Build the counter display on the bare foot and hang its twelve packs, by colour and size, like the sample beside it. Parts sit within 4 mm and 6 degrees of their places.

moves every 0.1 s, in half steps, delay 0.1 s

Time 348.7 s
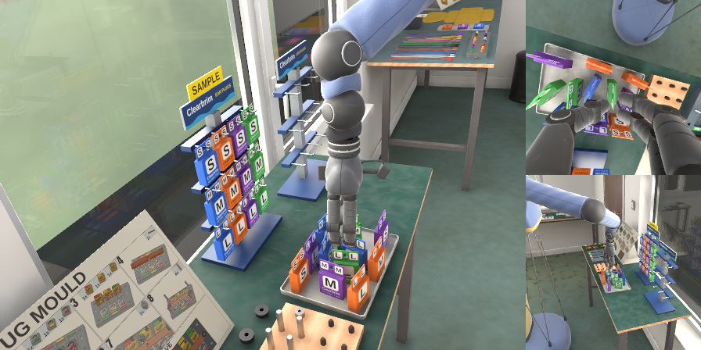C529 R528637425496599489472488405012t500482677i515517678m485517678e611505488

hold
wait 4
R499498498
hold
hold
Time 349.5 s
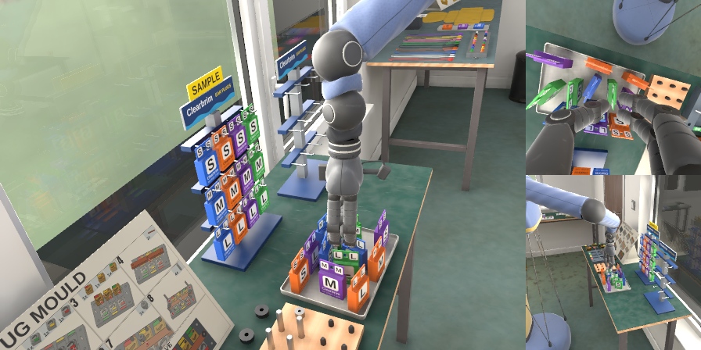C529 R528637425496599489472488405012t500482677i515517678m485517678e611505488

R504516495
R504534492500498500500
R503538493
R499532496
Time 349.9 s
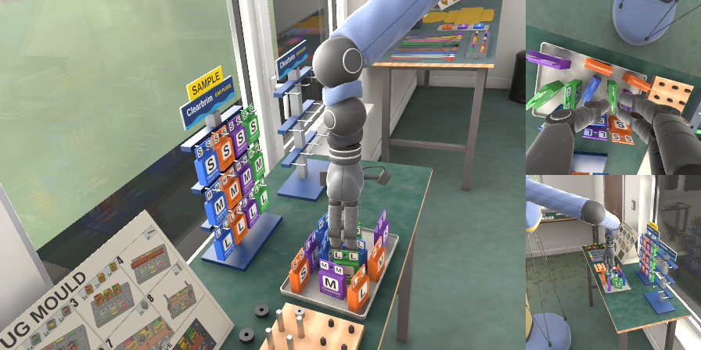C529 R528642424496599489472488405012t500482677i515517678m485517678e611507487

R501518494
R500504497
hold
Rt500505500i500497501m500497501
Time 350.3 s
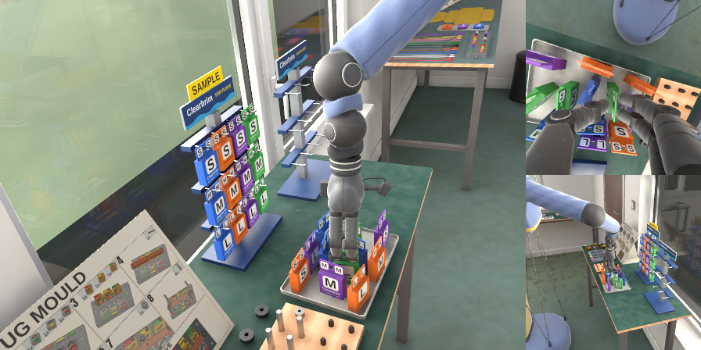C529 R528646424496599489473488405012t500482677i515517678m485517678e611510487

Rt500506500i500496501m500496501
Rt500506500i500495500m500495500
Rt500506500i500494500m500494500
R500492497i500494500m500494500
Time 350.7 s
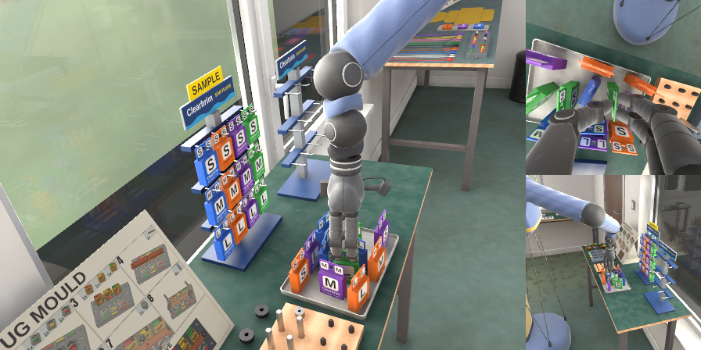C529 R528646424496599489473488405004t500487677i515514678m485514679e611510487

R500468497t500501500i500498500m500498500e502478506
R500438497t500504498i500498498m500498498
R500418497t500507496i500496497m500496497
R502412496t500509495i500494497m500494497
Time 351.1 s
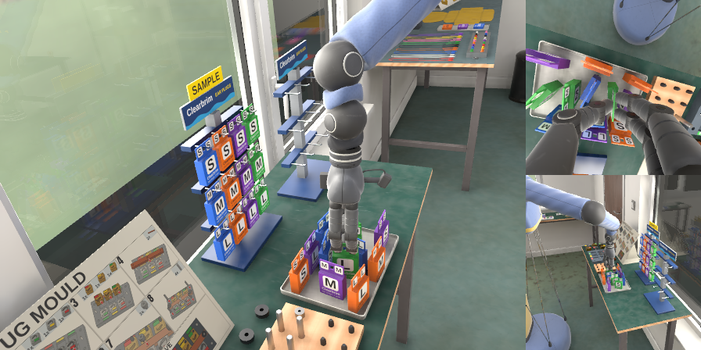C529 R528640424496599489473488405000t500489678i515511679m485511679e611506488

R502422496t500508496
R500440497e502462506
R500468497t500507497e500478503
hold
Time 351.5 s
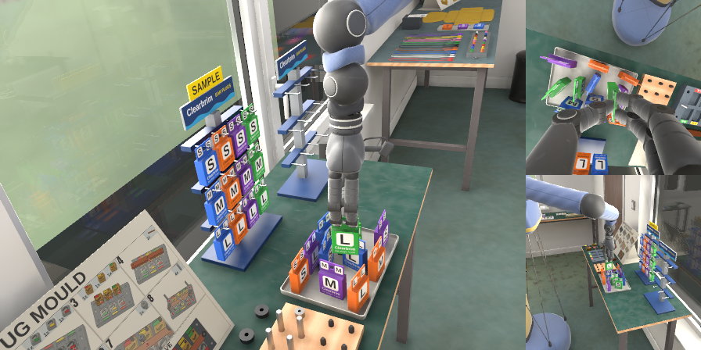C529 R529624424496599489473488405000t500491676i515511678m485511678e613497490

hold
hold
hold
R517486527500480500500
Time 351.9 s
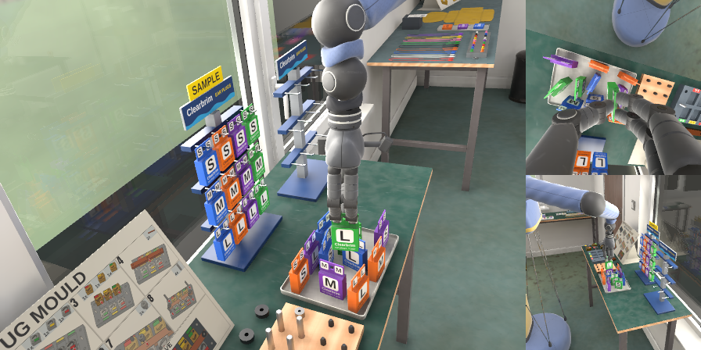C529 R528623424496599489473488405000t500490676i515511678m485511678e613496490

R536476560500460500500
R550476583500448500500
R553484590503442500500e558462519
R552496593503442500500e551466515
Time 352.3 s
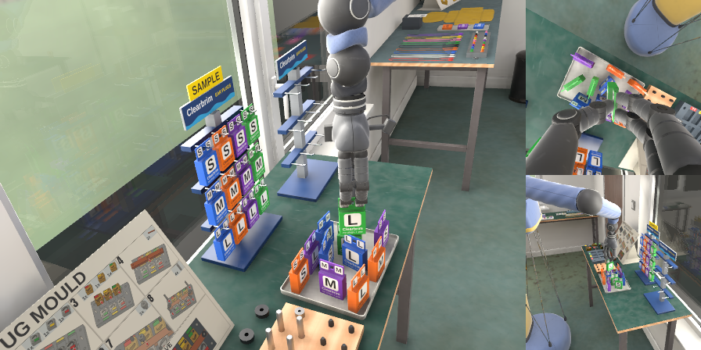C529 R535619435499599488497488401000t500490676i515511678m485511678e622491494

R553506590502442499500e551480513
R553520590503440500500e547488510
R552530589501440502500e540492508
R551542584501440502500e529504506
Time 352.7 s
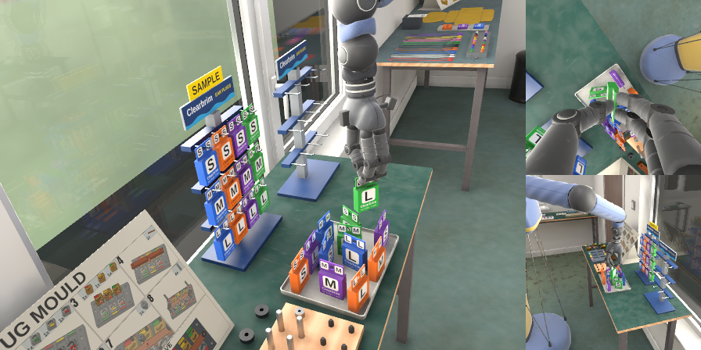C529 R547621456504599489541489409000t500490676i515511678m485511678e633485497

R549548581503440500500e520504503
R547558575503442500500e508512501
R539560571504444502500
R531566549503458500500
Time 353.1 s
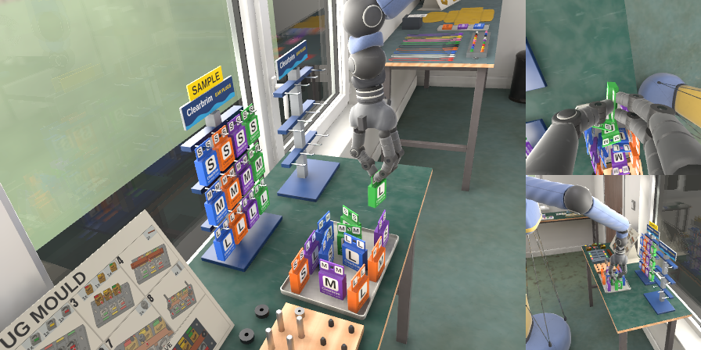C529 R557632475508599492576489436000t500490676i515511678m485511678e638485498

R520562528503474500500e498544497
R507548510e505550496
R503530500e508540497
R500512497501500502500
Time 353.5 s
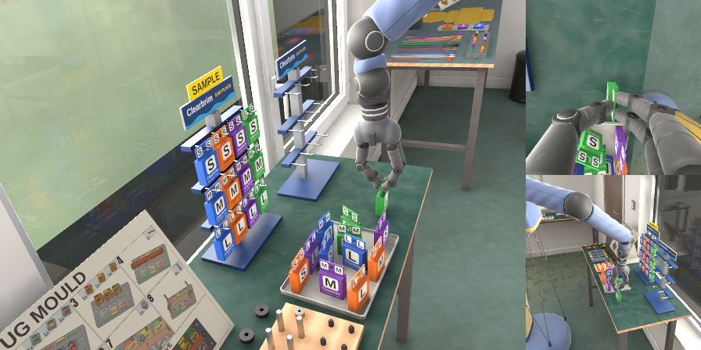C529 R562646483509599494588489454000t500490676i515511678m485511678e639493497

hold
R500500497
hold
R500498497
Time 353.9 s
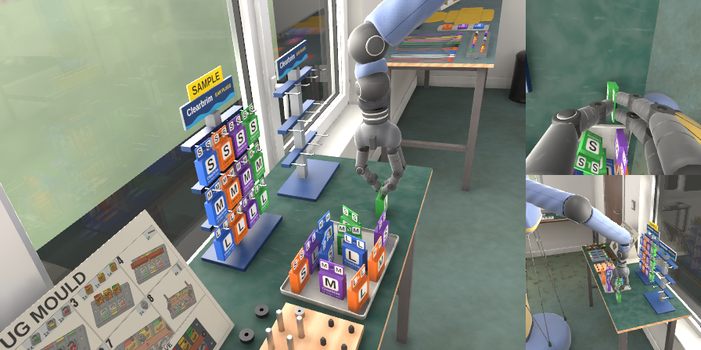C529 R562648483508600495589490455000t500491676i515511678m485511678e640495497

hold
R500498497
hold
Rt500505498
Rt500502499i500498499m500498499
Rt500499500i500501500m500501500
Rt500498500i500502500m500502500
Rt500497500i500503500m500503500
Rt500496500i500504500m500504500
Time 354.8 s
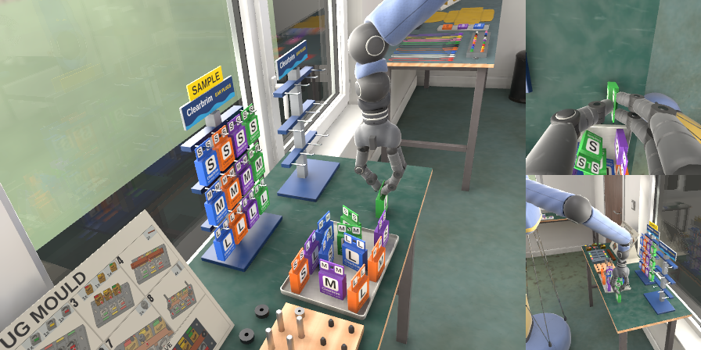C529 R562648483508600495589490455002t500489676i515513678m485513678e640495497

Rt500494500i500504500m500504500
hold
hold
Rt500498500
